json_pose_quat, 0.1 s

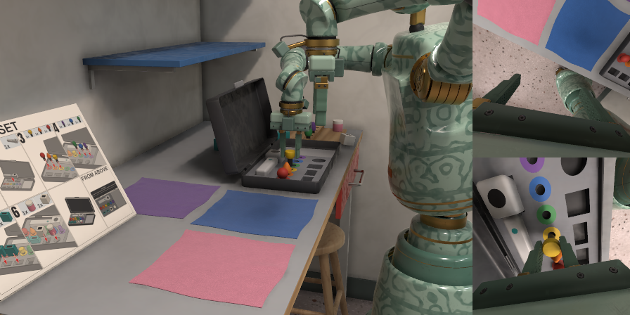R 442 -9 75, 0 0 -100, -98 21 0, 31. L 383 376 267, 0 0 -100, 0 -100 0, 110. Base. Camera 438 1433 469, 11 -96 -27, -99 -11 -1
{"right": {"position": [0.442, -0.009, 0.075], "rotation": [0.001, -0.628, 0.778, -0.001], "gripper": 0.031}, "left": {"position": [0.383, 0.376, 0.267], "rotation": [0.000, 1.000, 0.001, 0.000], "gripper": 0.110}, "base": [0.000, 0.000, 0.000]}

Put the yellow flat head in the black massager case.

{"right": {"position": [0.442, -0.009, 0.073], "gripper": 0.028}}
